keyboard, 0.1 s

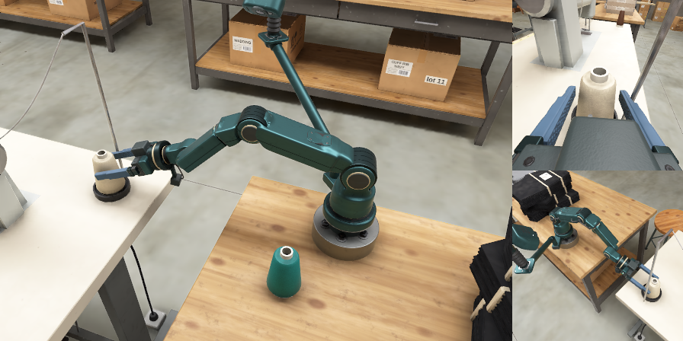R -357 665 770, -92 35 18, 19 1 98, 68. Camera 750, 1 66 75, 100 -1 0

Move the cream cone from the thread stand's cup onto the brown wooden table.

> a3 f1 w1
